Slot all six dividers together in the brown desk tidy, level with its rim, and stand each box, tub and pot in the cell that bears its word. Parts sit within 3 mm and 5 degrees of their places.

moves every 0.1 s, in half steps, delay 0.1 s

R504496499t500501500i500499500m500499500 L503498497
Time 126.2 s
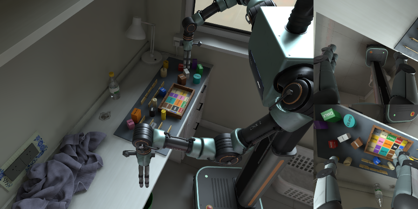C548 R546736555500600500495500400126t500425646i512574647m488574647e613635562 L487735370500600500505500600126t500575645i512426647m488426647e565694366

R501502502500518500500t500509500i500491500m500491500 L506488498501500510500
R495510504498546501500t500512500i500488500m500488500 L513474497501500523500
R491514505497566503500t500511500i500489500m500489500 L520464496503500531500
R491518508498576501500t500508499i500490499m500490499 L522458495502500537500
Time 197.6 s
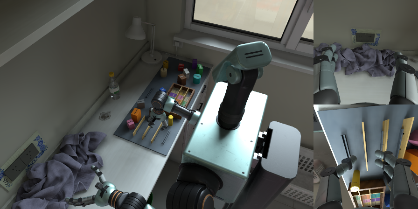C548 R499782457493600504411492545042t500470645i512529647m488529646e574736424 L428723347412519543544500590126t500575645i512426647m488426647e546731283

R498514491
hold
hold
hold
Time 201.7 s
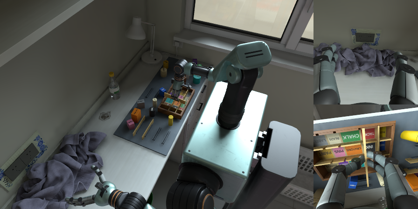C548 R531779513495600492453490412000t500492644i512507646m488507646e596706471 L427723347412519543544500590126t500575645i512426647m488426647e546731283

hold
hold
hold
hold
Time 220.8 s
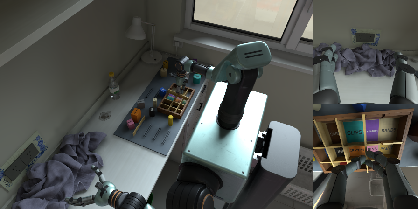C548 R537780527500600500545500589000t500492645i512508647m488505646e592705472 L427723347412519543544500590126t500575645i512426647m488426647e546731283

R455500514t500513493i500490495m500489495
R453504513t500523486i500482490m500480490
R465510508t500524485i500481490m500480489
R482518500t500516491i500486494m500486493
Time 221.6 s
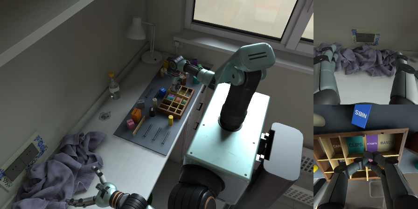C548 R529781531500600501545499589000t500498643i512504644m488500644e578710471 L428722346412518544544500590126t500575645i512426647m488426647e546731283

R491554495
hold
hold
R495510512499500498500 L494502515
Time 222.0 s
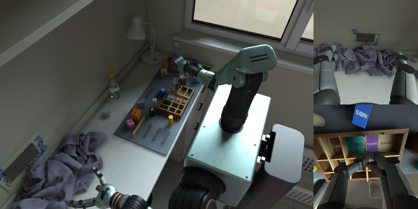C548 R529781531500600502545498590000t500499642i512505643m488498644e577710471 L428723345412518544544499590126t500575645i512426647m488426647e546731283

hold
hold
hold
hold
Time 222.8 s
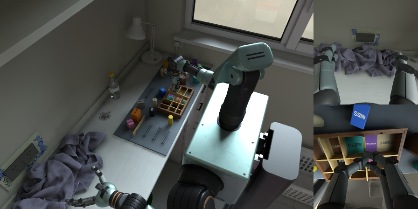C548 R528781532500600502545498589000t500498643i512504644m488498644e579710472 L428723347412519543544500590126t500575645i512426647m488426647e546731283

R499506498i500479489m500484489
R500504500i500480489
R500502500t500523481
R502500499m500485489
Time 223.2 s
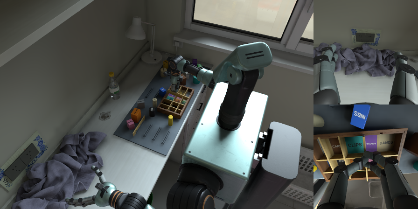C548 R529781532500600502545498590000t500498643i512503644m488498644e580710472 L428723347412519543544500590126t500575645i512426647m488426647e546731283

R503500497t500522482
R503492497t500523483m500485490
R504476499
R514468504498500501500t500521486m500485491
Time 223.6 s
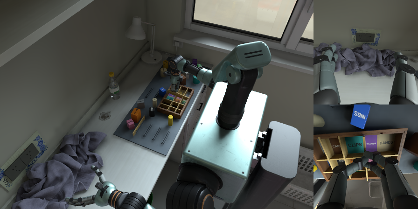C548 R528781532500600502545498590000t500500640i512501643m488497643e580709472 L427723347412519543544500590126t500575645i512426647m488426647e546731283

R530476517m500484490
R543490527
R547498531t500521486i500483490
R547500531497500500500 L500500497
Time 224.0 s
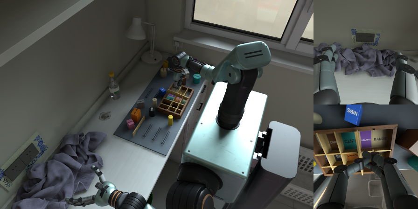C548 R534776535500600501545499590000t500501640i512500643m488497642e584705474 L428723347412519543544500590126t500575645i512426647m488426647e546731283

R543500529t500521486
R531498521t500517489i500486493m500487493
R518498509t500511493i500491496m500492496
Rt500506497i500495498m500496499
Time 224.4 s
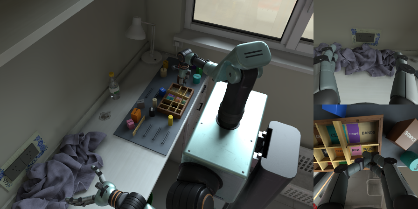C548 R542777542500600500545501590000t500501641i512501643m488498643e585702476 L427723347412519543544500590126t500575645i512426647m488426647e546731283

Rt500500499i500499500m500501501
Rt500494502i500504502m500505503
R492498494503500500500t500493502i500505502m500506502
R476498484505500503500t500490502i500508502m500510502
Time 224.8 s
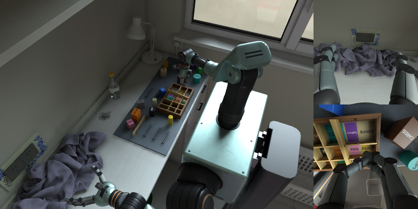C548 R543777542500600500545500590000t500498642i512503645m488500645e585702476 L428723347412519543544500590126t500575645i512426647m488426647e546731283

R464498473509500505500t500485503i500512502m500516503
R459498469509498505500t500485502i500512501m500518503
R459498469509498505500t500491501i500508500m500511501
R456498469511500504500t500497501i500503500m500504500
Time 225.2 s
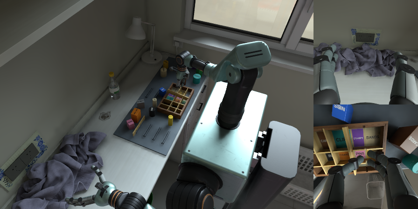C548 R536777538497600505544497590011t500485644i512513647m488513647e588704474 L428723347412519543544500590126t500575645i512426647m488426647e546731283

R458502472509500505500
R469510479507500505500t500501501m500499500
R481518487504500502500
R489522493t500501500i500499500
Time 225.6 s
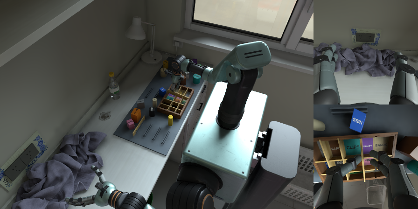C548 R528778533494599512544492589018t500482645i512516647m488517647e588708472 L427723347412519543544500590126t500575645i512426647m488426647e546731283

R496524498t500501500
R499526498m500499500
R499520498t500501500m500498499
Rt500501500
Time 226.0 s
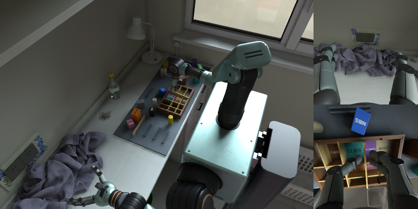C548 R526784532494599512544492589016t500483645i512516647m488516647e584711469 L427723347412519543544500590126t500575645i512426647m488426647e546731283

hold
hold
hold
R500498497t500503500i500496500m500497500
Rt500504500i500494499m500495500
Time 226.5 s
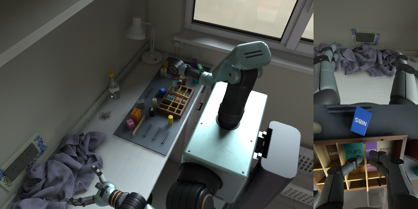C548 R526785533494599512544491589014t500484645i512516647m488515646e583712469 L428723347412519543544500590126t500575645i512426647m488426647e546731283

Rt500504500
Rt500504500i500494500m500495500
Rt500504500m500495500
Rt500504500i500496500m500495500
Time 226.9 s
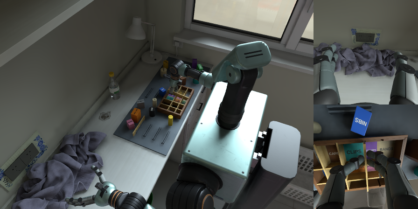C548 R526785533494599512544491589004t500489645i512509647m488509647e583712469 L427723347412519543544500590126t500575645i512426647m488426647e546731283

Rt500501500i500499500m500498500
Rt500510495i500491496m500492496
Rt500522488i500482491m500483491
Rt500530480i500475486m500476486
hold
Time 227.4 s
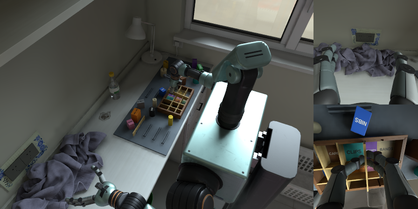C548 R526785533494599512544491589000t500491645i512507646m488507646e583712469 L427723347412519543544500590126t500575645i512426647m488426647e546731283

Rt500529481i500475486m500476486
hold
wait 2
R502498499499500498500
R500502497498500494500
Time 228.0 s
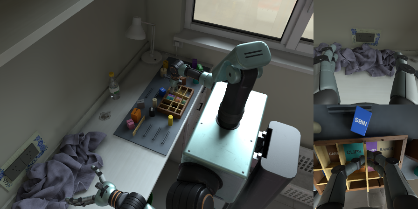C548 R526785533494599512544491589000t500492644i512507646m488507646e583712469 L428723347412519543544500590126t500575645i512426647m488426647e546731283

R502504496496500493500
R503506495496500493500
R505506496496500493500
R506508495
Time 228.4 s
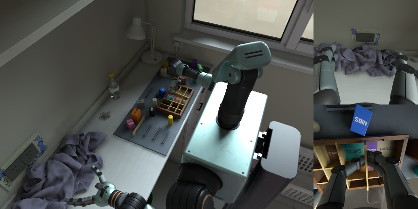C548 R526786533499599510544491590000t500492644i512507646m488507646e580712469 L427723347412519543544500590126t500575645i512426647m488426647e546731283

hold
hold
R506508495497500497500
hold
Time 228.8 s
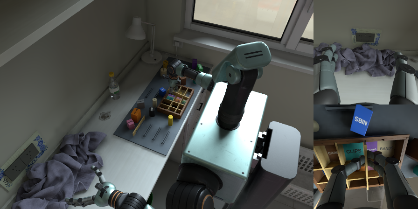C548 R526786533500599510543491590000t500492644i512507646m488507646e578712469 L427723347412519543544500590126t500575645i512426647m488426647e546731283

hold
R508508494
R510510494
R512512493
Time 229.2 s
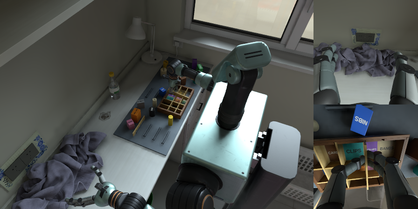C548 R526786533500600510543491590000t500493644i512507646m488507646e578712469 L427723347412519543544500590126t500575645i512426647m488426647e546731283

R515512490499500498500
Rt500527483m500475486
hold
hold
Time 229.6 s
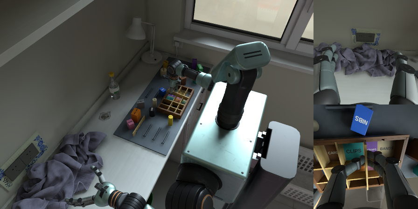C548 R526786532500599510543491590000t500493644i512507646m488507646e579712469 L427723347412519543544500590126t500575645i512426647m488426647e546731283

R510510494499500498500
R508506494500500500500
R506502495501500502500
R503498497500500503500
R503496497501500504500
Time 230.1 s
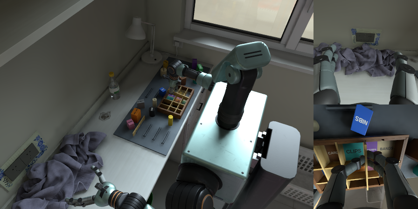C548 R526786533499599511543490590000t500492644i512507646m488507646e580712469 L427723347412519543544500590126t500575645i512426647m488426647e546731283

R500494497502500506500
R499492498504500507500
R497492500504500507500
R496492501
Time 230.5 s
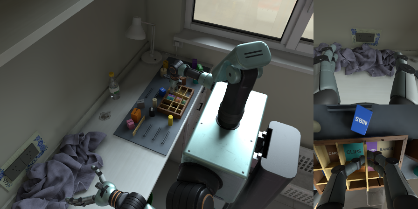C548 R526785533495599512544491590000t500492644i512507646m488507646e583712469 L428723347412519544544500590126t500575645i512426647m488426647e546731283

R496494501503500503500
hold
R497496500
hold
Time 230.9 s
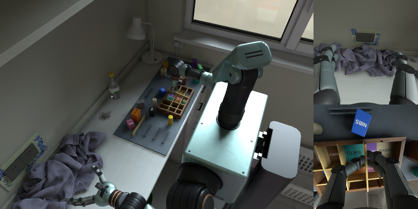C548 R525785533493599514544491589000t500492644i512507646m488507646e584712469 L428723347412519543544500590126t500575645i512426647m488426647e546731283

hold
hold
R499494498499500498500
R497490500498500494500
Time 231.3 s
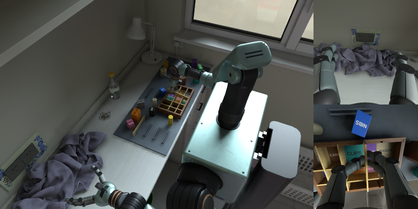C548 R525785533493599514544491589000t500492644i512507646m488507646e584712469 L428723347412519543544500590126t500575645i512426647m488426647e546731283

R496490501497500490500
R494488500495500488500
R496488501495500488500
R497486500495500488500
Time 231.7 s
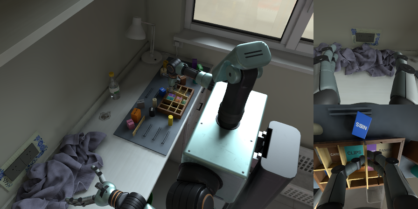C548 R524783533499599511543491590000t500492644i512507646m488507646e579712469 L427723347412519543544500590126t500575645i512426647m488426647e546731283

R497490497494498490500i500474485m500475485
R499490496496498493500
R503494495500500494500
R505496491
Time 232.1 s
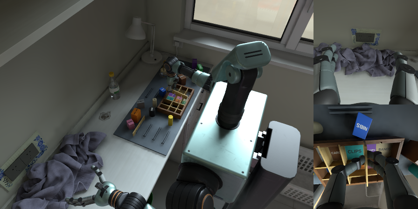C548 R524782533505600508542491590000t500492644i512507646m488507646e573712470 L427723347412519543544500590126t500575645i512426647m488426647e546731283

R508498488500500497500
R509498489500500497500
R506496492
hold
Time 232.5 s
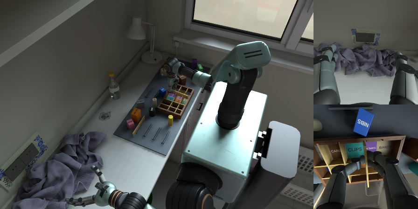C548 R525782532507599509542489590000t500492644i512506646m488507646e575712469 L428723347412519543544500590126t500575645i512426647m488426647e546731283

hold
hold
R502500499499502496500
R500500500496502493500
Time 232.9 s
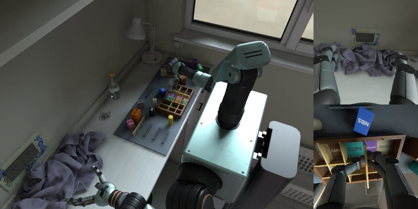C548 R525782532507599509542489590000t500492644i512506646m488507646e575712469 L427723347412519543544500590126t500575645i512426647m488426647e546731283

R498498501494502492500
R498498501494502492500
R500500500496502493500
R503502500498502494500
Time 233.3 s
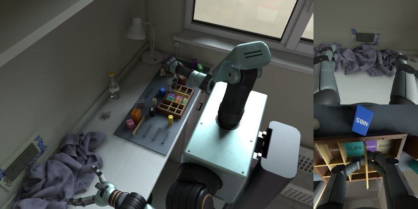C548 R525782532513599504543491590000t500492644i512506646m488507646e569712470 L427723347412519543544500590126t500575645i512426647m488426647e546731283

R504500499
hold
hold
hold
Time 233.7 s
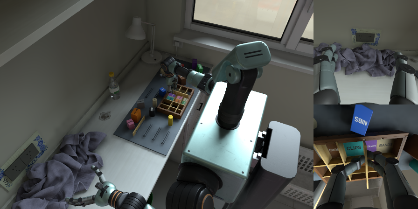C548 R525783533515599503543491590000t500492644i512506646m488507646e566711470 L428723347412519543544500590126t500575645i512426647m488426647e546731283

R500498497
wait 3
R502498499t500526484m500474485
R503498500501498502500
R502500499
R502502499
R500504497
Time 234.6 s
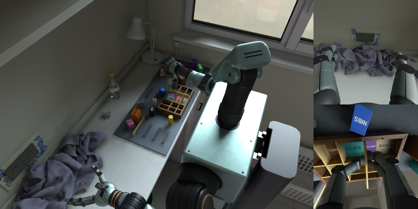C548 R525783533514599504543490590000t500492644i512506646m488507646e567711470 L427723347412519543544500590126t500575645i512426647m488426647e546731283

R502506496501500502500
R503510497502500506500
R503510497502500506500
R503506497
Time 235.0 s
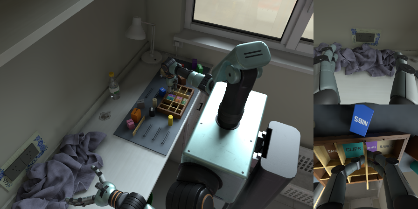C548 R525785533513599504543490590000t500492644i512507646m488507646e567712469 L427723347412519543544500590126t500575645i512426647m488426647e546731283

R502502496501500502500
hold
hold
R503498497t500520489i500480489m500480489
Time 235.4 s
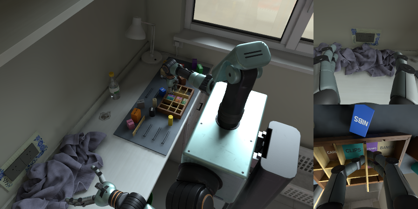C548 R525786533511599505543490590000t500492644i512507646m488507646e568712469 L427723347412519543544500590126t500575645i512426647m488426647e546731283

R503496497t500507497i500493497m500493497
Rt500499500i500501500m500501500
R503494497t500498500i500502500m500502500
R503492497t500497500i500503500m500503500
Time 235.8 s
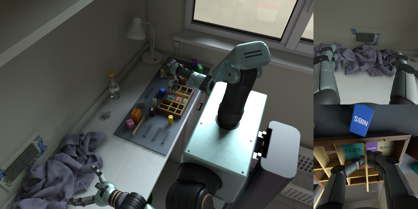C548 R525786533511599505543490590001t500490645i512508647m488508646e568712469 L427723347412519543544500590126t500575645i512426647m488426647e546731283

R503492497t500497500i500503500m500503500
R510494494
R519494489501500502500i500504500m500503500
R525494487t500499500
